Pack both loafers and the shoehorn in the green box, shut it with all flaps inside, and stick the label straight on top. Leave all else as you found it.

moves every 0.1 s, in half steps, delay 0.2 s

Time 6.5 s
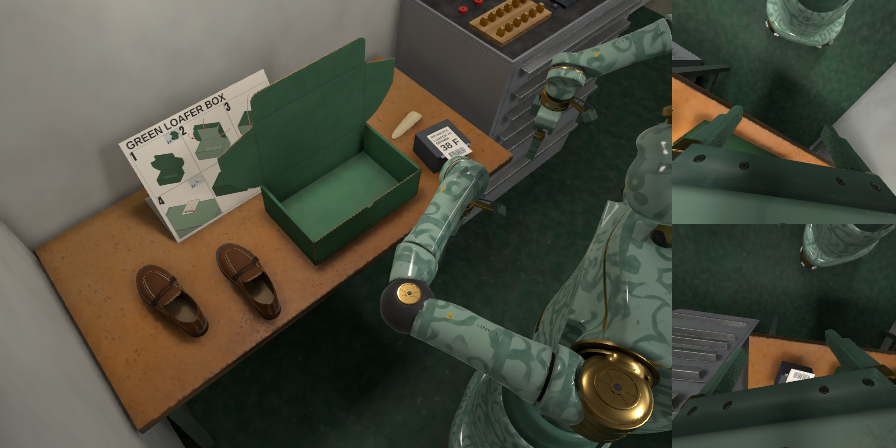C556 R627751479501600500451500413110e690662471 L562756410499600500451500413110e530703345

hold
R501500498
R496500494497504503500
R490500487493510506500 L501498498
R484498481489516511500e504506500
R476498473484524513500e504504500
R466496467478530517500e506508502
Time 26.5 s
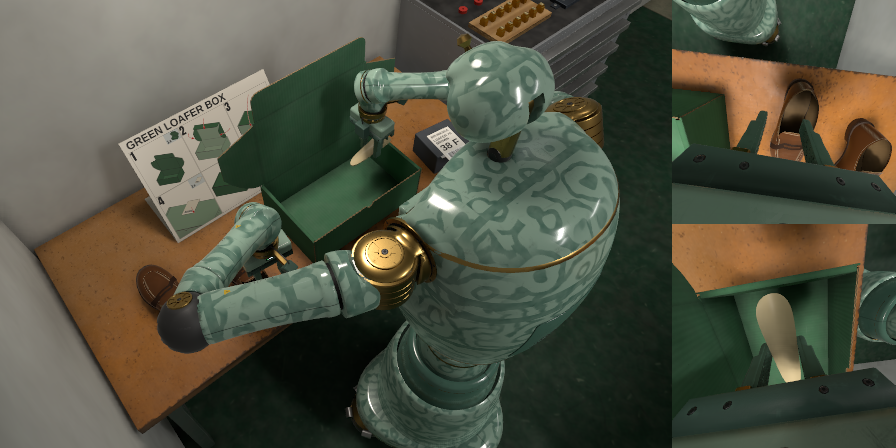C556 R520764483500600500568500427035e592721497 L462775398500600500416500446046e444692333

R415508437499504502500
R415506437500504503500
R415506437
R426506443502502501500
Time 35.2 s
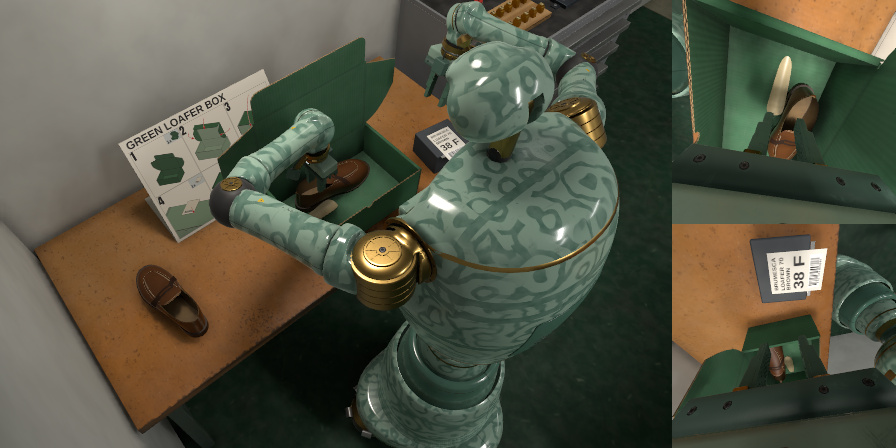C556 R564743510476595481564500423039e642713498 L487768460497600507430493571030e453698394

L464484453500462497500
L454494445498464499503
L442502438498464499500
L434508432497462497500
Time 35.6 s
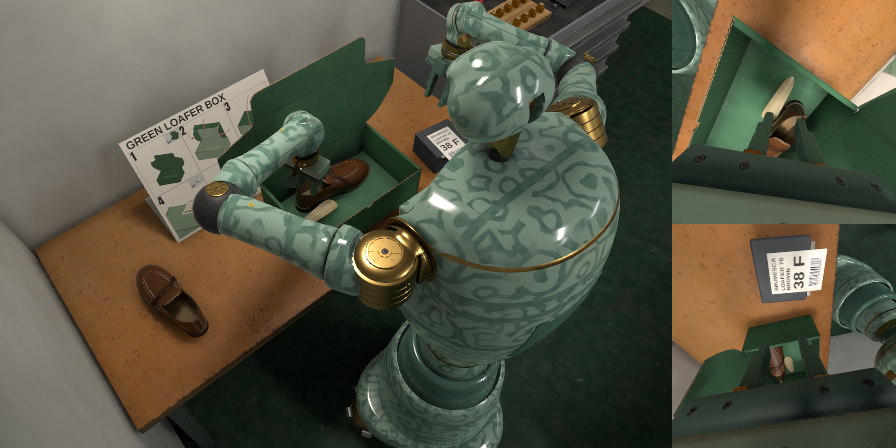C556 R564743510476595481564500423039e642712498 L481763452497600506413495548030e448692386

L431510429497462497500
L431512429498462499500
L430512428498462499500
L430512428498464499504
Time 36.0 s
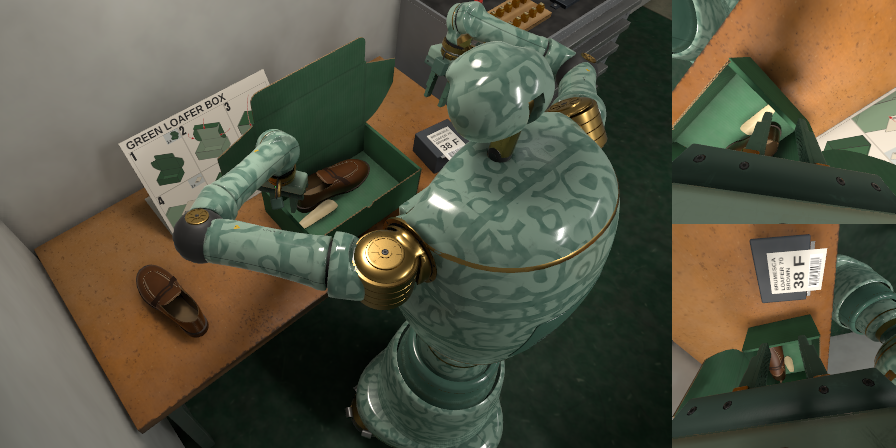C556 R564743510476595481564500423039e642712498 L467765438497600504403496522033e443691369

L430512428498464499500
L431512429498462499500
L431510429498462499500
L431510429498464499503
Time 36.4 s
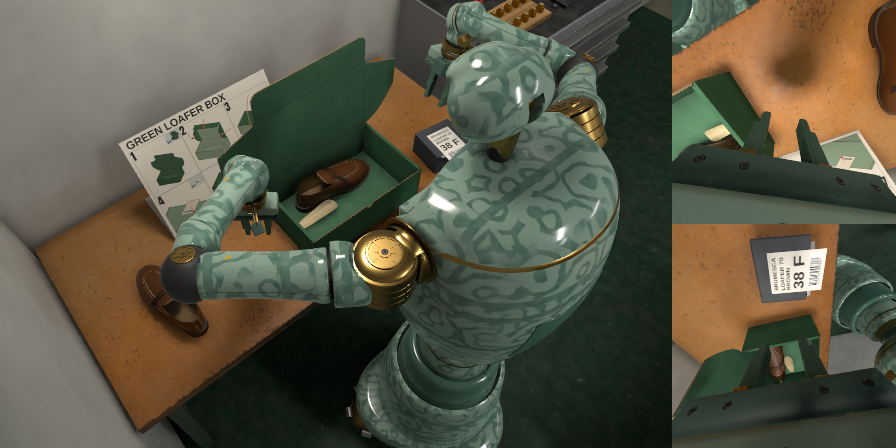C556 R564743510476595481564500423039e642712498 L452767422498600503400498494037e441692351

L431512429498464499500
L431512429498462499500
L430512428498462499500
L428510429500462500503
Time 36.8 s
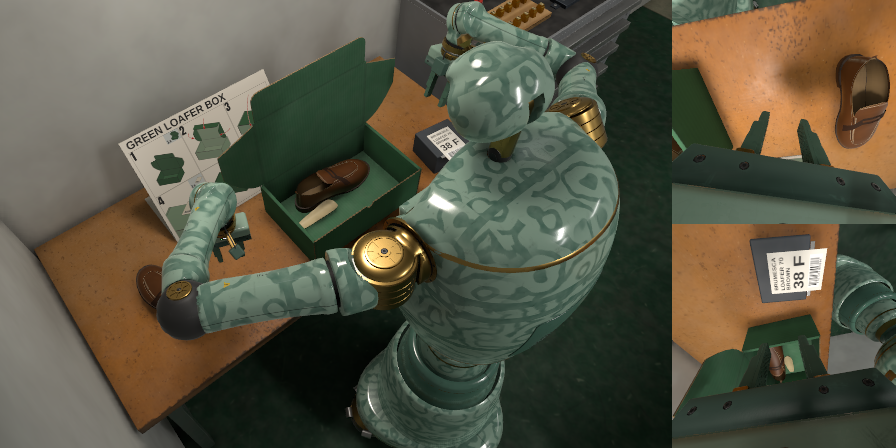C556 R564743510476595481564500423039e642712498 L437770407498600502406499467040e443692337

L431510429500462500500
L431512429498462499500
L431512429498464499500
L439510438498468499500
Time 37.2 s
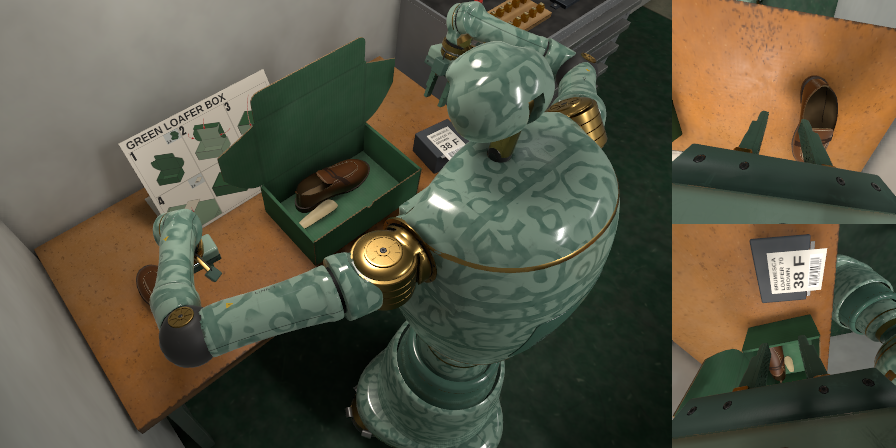C556 R564743510476595481564500423039e642712498 L421773391499600501419500441043e446692327

L455506454500476500500
L473502473500484500500
L489500488
hold
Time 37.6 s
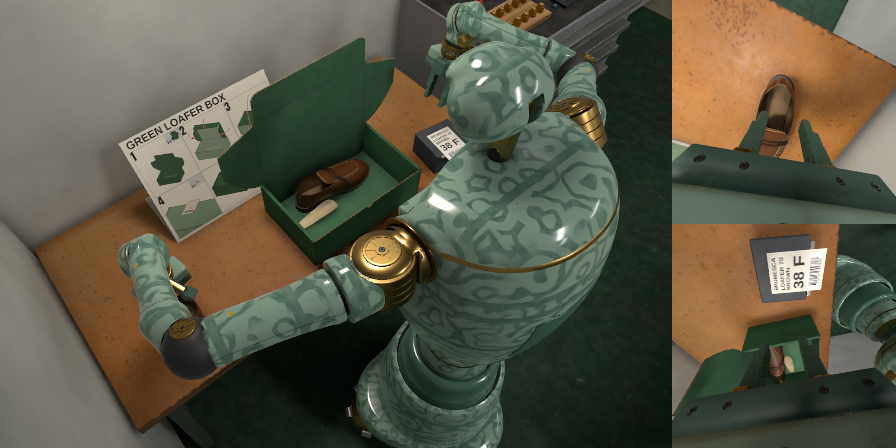C556 R564743510476595481564500423039e642712498 L408775378500600501435501424043e448693323

hold
L495526496499494502500e494500513
L488550496499490502500
L486554499500492500500
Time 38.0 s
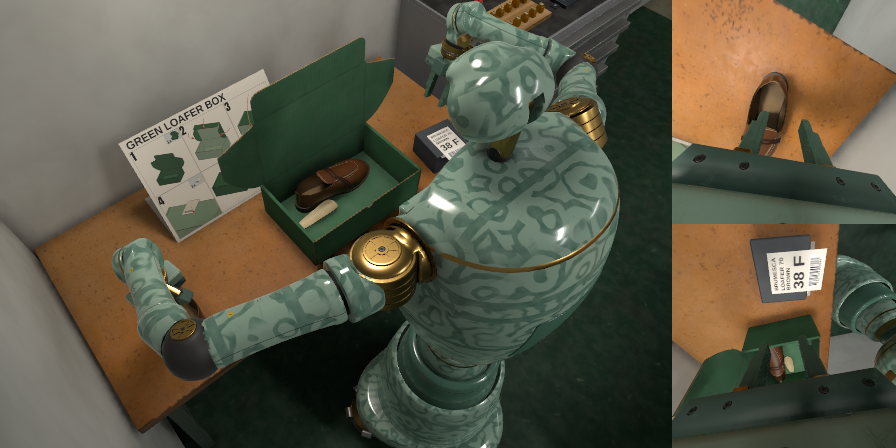C556 R564743510476595481564500423039e642712498 L407775377500600500438501422043e448693323

L490552502
L493550505
L495544506
L497526503
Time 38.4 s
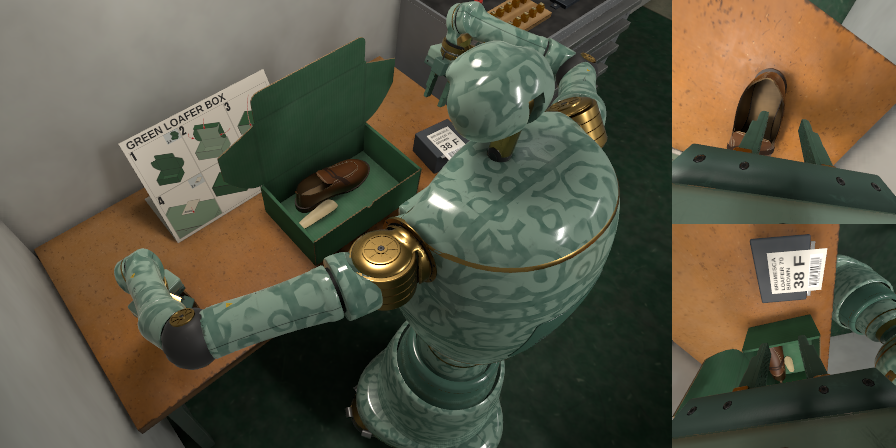C556 R564743510476595481564500423039e642712498 L404786377501600500442500419043e446696328

hold
L501500498
L500500500502500501460
L500500500500500500460
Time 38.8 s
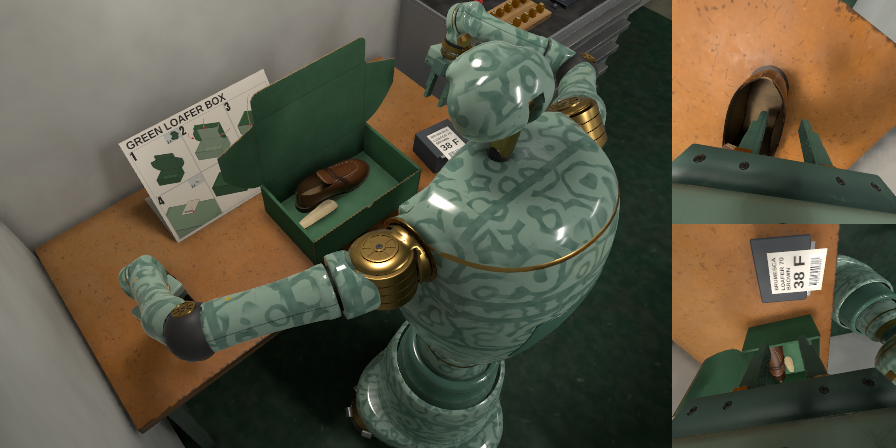C556 R564743510476595481564500423039e642712498 L404793377500600500442500419043e445698332

L500498500500500500475
hold
hold
hold
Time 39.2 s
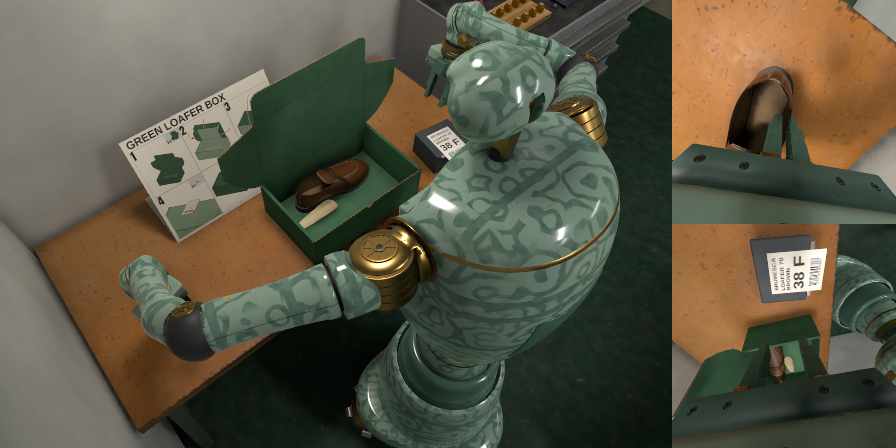C556 R564743510476595481564500423039e642712498 L404793377500600500442500419007e445698332

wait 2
L503498500
L510488503500504500500
L519476508500510500500
L531466515503516500500
L543456520503522500500
L551448523503526500500
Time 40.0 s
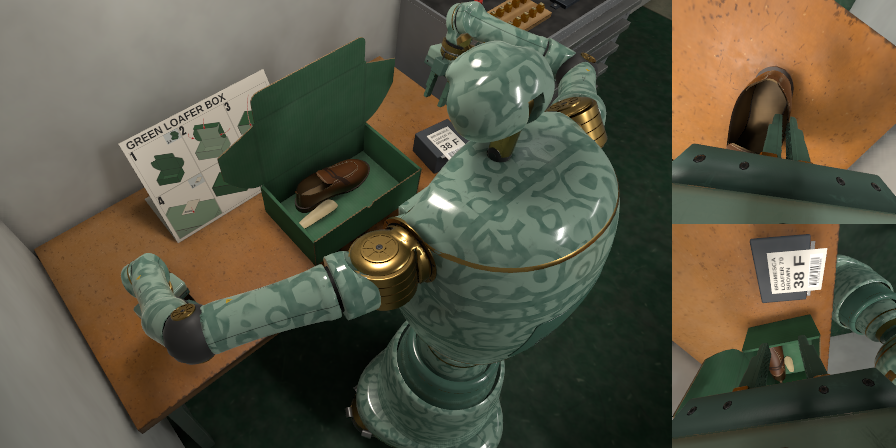C556 R564743510476595481564500423039e642712498 L406791378500600500439500421007e445697330

L557444531504528498500
L565442537504532498500
L571442542505536497500
L578442547507536498500
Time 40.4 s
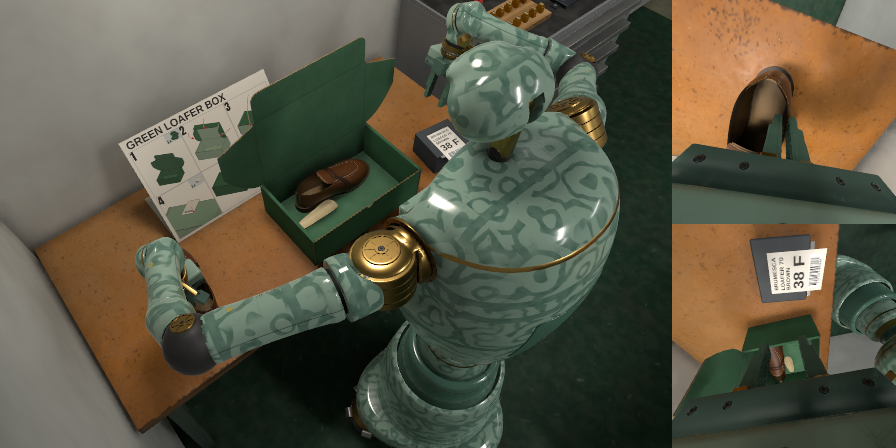C556 R564743510476595481564500423039e642712498 L416781383501600502425502433007e447694325

L581444550507536498500
L581446555507538498500e493486515
L582450558505538497500e488484531
L582456561504538498500
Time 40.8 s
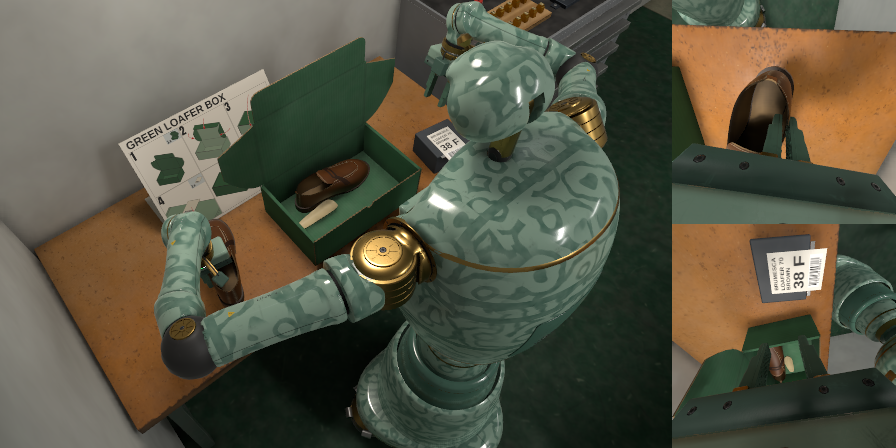C556 R564743510476595481564500423039e642712498 L432769393503600504410505456007e447692323

L582462564504538498500
L584470568504538498500
L583476569503536497500
L580482572501536498500
